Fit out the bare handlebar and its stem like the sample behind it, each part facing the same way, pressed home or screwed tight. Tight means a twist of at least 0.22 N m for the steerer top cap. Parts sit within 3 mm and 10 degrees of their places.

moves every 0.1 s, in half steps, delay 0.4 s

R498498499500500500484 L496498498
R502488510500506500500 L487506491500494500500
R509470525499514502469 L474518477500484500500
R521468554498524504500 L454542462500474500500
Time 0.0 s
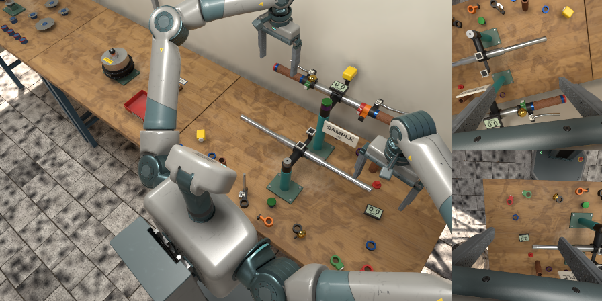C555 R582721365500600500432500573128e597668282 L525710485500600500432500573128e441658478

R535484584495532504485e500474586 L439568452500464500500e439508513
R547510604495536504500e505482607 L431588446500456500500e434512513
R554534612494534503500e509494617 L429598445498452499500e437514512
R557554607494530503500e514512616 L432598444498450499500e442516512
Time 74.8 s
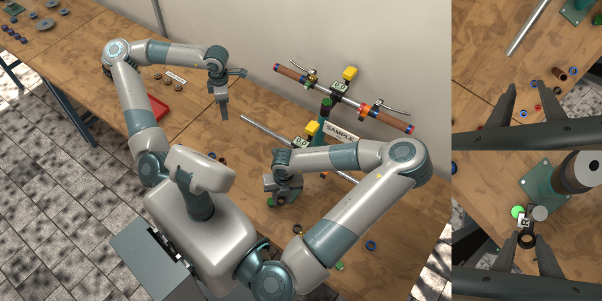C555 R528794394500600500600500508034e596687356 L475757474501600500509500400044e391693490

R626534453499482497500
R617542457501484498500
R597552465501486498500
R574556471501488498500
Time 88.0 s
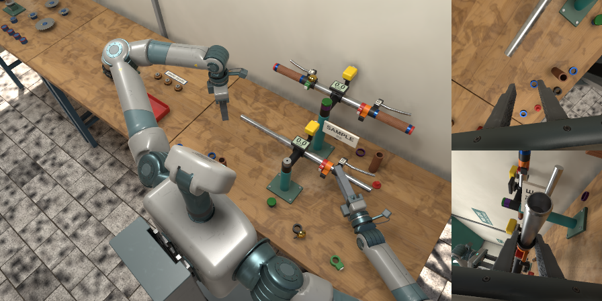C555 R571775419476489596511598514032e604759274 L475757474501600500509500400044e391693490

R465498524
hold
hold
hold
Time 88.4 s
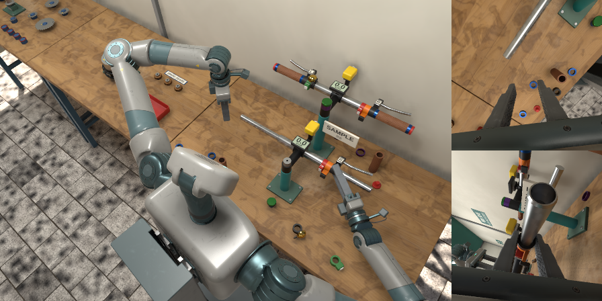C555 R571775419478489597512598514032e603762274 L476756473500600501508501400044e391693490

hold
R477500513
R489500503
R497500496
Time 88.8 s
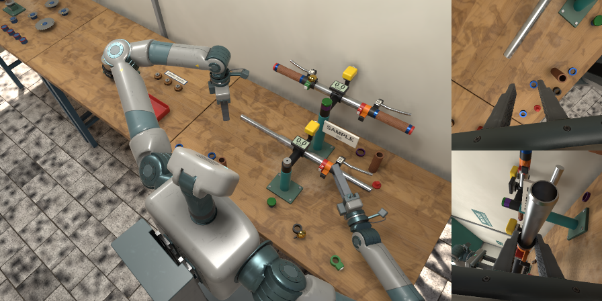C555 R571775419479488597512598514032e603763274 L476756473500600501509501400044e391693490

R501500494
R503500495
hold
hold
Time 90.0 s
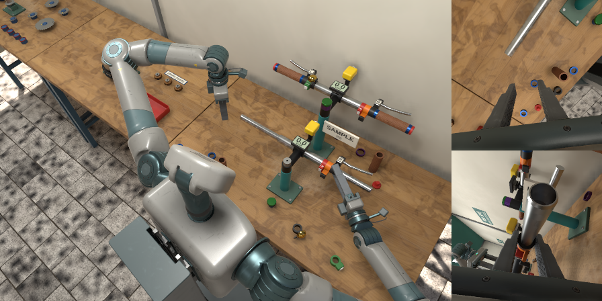C555 R571775419477488596512598515034e604760274 L474757474500600500509500400044e391693490

R506502463
R513504441499500497500
R516504427e493454444
R517506425497500489505e491448443
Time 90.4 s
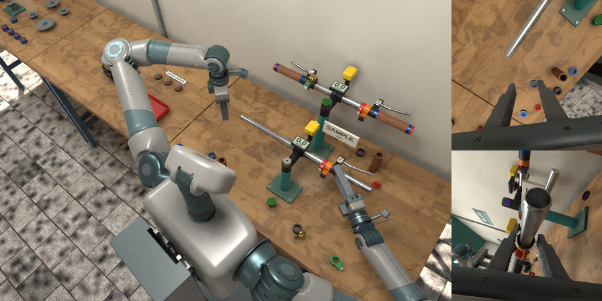C555 R572776418476489596511598514042e604759273 L475757474500600500509500400044e391693490

R519510429492500476500
R520512436489500465503
R521514439486500457500 L498500499
R522514441486498454500
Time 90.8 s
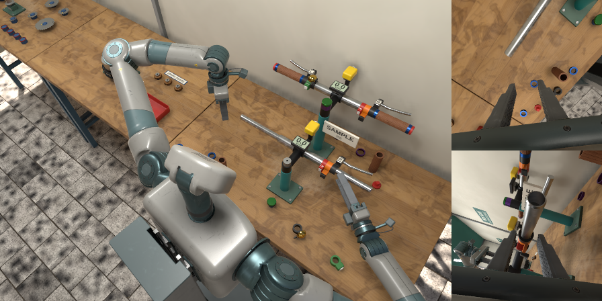C555 R575777407476490597513598513047e603752264 L475757474500600500509500400044e391693490

R523514442486496454500
R524516445486494454505
R523518447486494454500
R522516449486492454500
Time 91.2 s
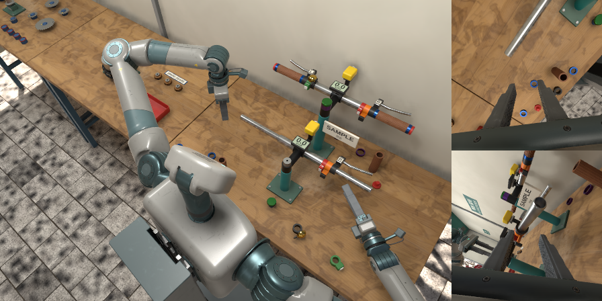C555 R579779396475502597536593507050e600742253 L475757474500600500509500400044e391693491

R524516449486490454500
R524516449486488454500
R526518450485486456500
R523520451485486456500
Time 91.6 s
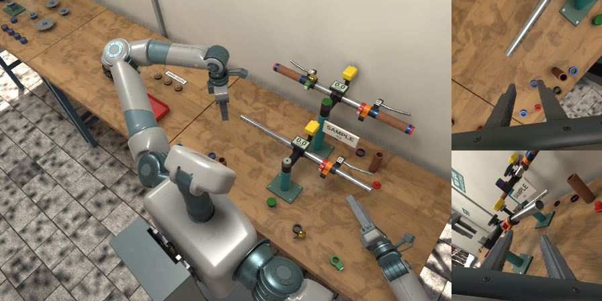C555 R583782387475517595559580501055e597734246 L475757474500600500509500400044e391693491

R523520451485484456500
R523522451485482456500
R526522450485480456500
R526524450486478459500
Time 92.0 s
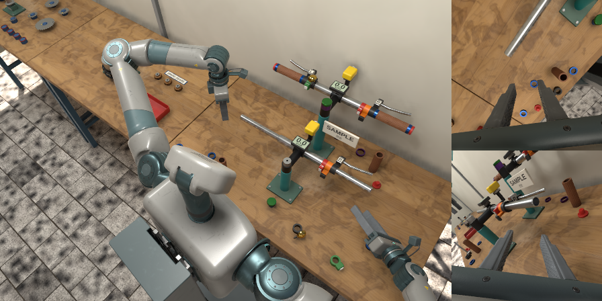C555 R588785379474532591578562500055e593728241 L475757474500600500509500400044e391693491

R526524450486478459500
R526528450485476460500
R525530452485476460500
R524534454484474462500
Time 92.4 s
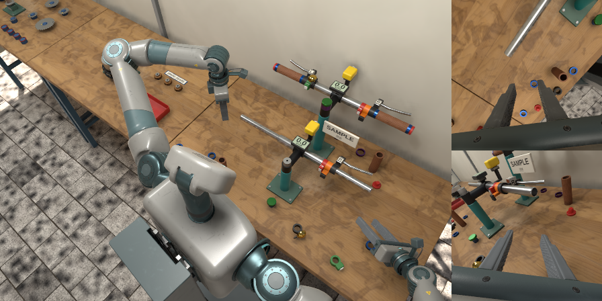C555 R592789370474546585591540506055e590726236 L475757474500600500509500400044e391693491

R525538457485474463500
R521540464485474468500
R514540473487476473500
R507536486491480479500
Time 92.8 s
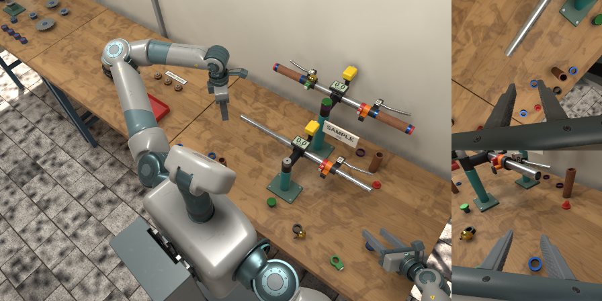C555 R597794362475559577597519517055e588726234 L475757474500600500509500400044e391693491

R502530496493486483500
R498520499495490488500
R497510501
hold
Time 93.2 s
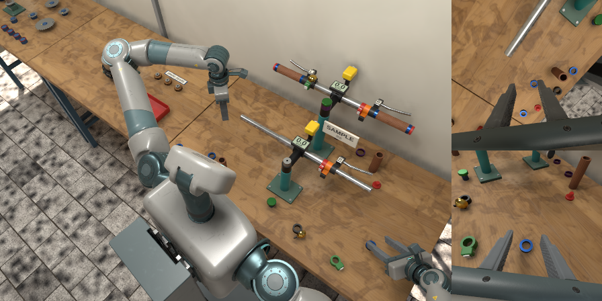C555 R600801357475568569595504530055e589726236 L475757474500600500509500400044e391693491

hold
hold
hold
hold
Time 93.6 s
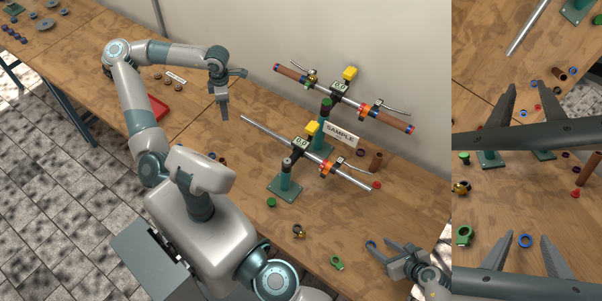C555 R600804357476571566594500534055e591726237 L475757474500600500509500400044e391693491

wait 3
R495520509
R493542519
R491554522
R493548519
R494536512
R494524508
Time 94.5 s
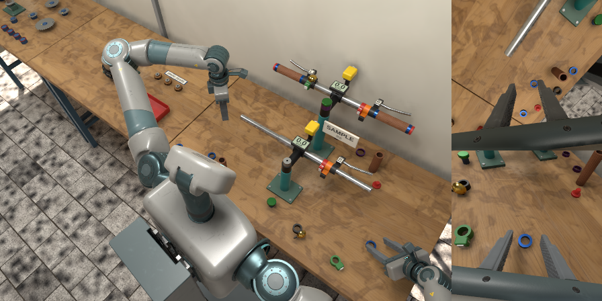C555 R600807359476571566594500534055e592726240 L475757474500600500509500400044e391693491

R495514504
R496506503
hold
R498500499500500500460
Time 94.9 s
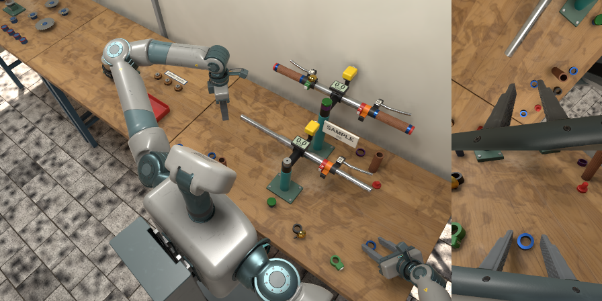C555 R599815362476571566594500534055e596727244 L475757474500600500509500400044e391693491

R498498499500500500460
R498498499500500500460
R498498499500500500490
R498498499500500500490
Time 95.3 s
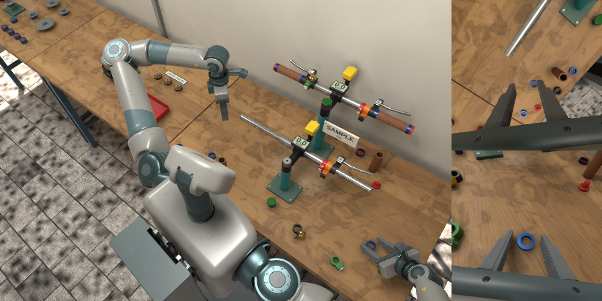C555 R599816362476571566594500534050e596727245 L475757474500600500509500400044e391693491

R498498499500500500490
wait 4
R498476499
R498456499
R497450501502502505500
R496456503505504512500
R495466504508506524500
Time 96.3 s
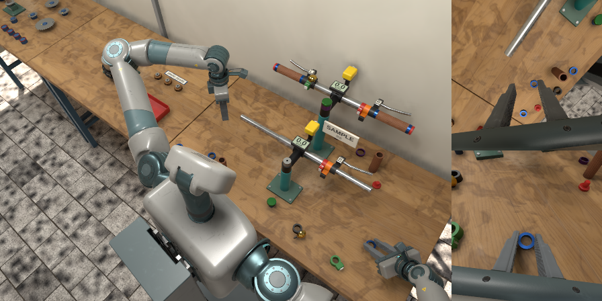C555 R599816362476571566594500534031e596727245 L475757474500600500509500400044e391693491

R495470509509508534500
R497470514513508540500
R498470517514510543500
R499470520513510545500
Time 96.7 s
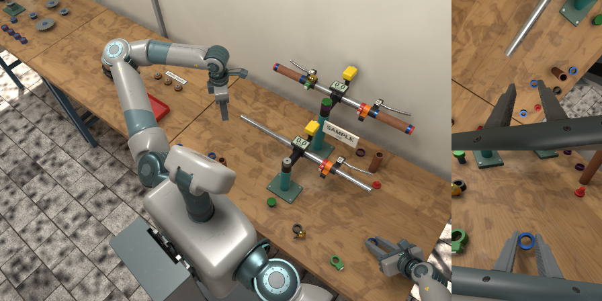C555 R598808362474569568594504533031e594726242 L475757474500600500509500400044e391693491

R500470518512510547500
R499470520509510548500
R499470520509512548500
R501468521509512548500
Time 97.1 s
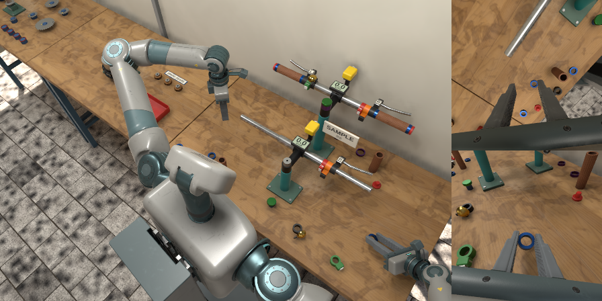C555 R598804365462557573593525529031e596728244 L475757474500600500509500400044e391693491

R501470519509512548500
R502468522509510548500
R502468522507512547500
R503468524507512547500
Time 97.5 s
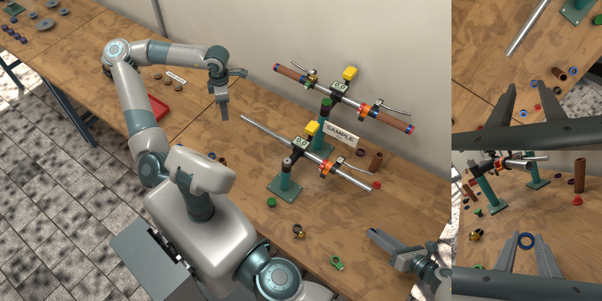C555 R598799368453541578584548525031e598730248 L475757474500600500509500400044e391693491

R505466525505514546500
R507466526505514546500
R507464526505516546500e508510515
R508464529505518546500
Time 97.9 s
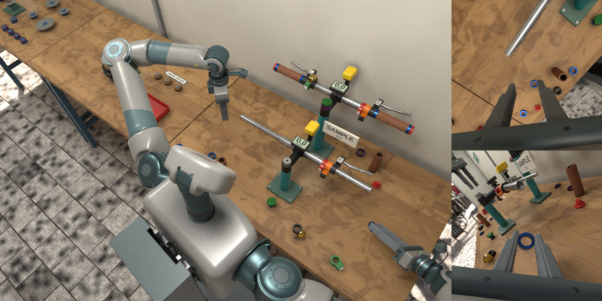C555 R599794372450523583569569522031e600733252 L475757474500600500509500400044e391693491

R510462532506520544500
R511462535506524541500
R512460538506526539500
R514460539508530536500
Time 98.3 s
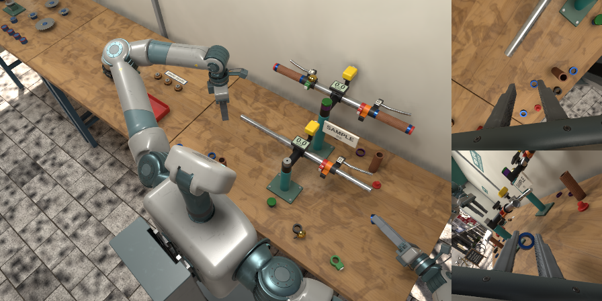C555 R600788376453507588549585519031e601735254 L475757474500600500509500400044e391693490

R514460539510532532500
R511466535511532526500
R505474530510528519500
R502482522510522512500
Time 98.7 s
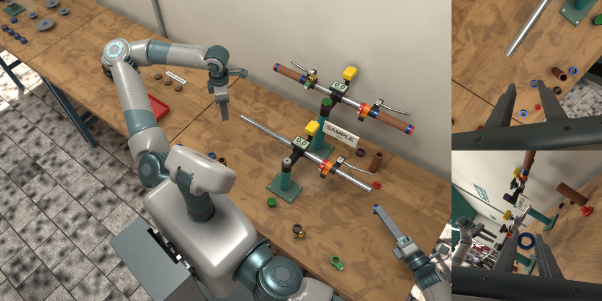C555 R602782383465494594529594517031e601738254 L475757474500600500509500400044e391693490

R500488513507516508500
hold
hold
R497498501
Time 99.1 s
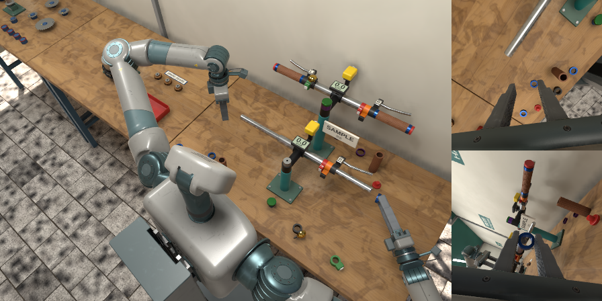C555 R604776389484484597518597519031e600741254 L475757474500600500509500400044e391693491

hold
hold
hold
R487496507
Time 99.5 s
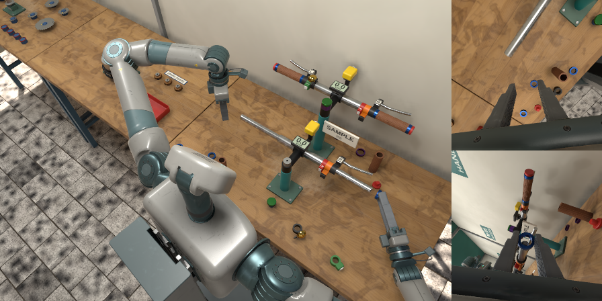C555 R604775390490482598516597520031e600742254 L475757474500600500509500400044e391693491

R479496514500502500500
R476496517
R476498515
R480500512
R483500511e507502513
R485498510
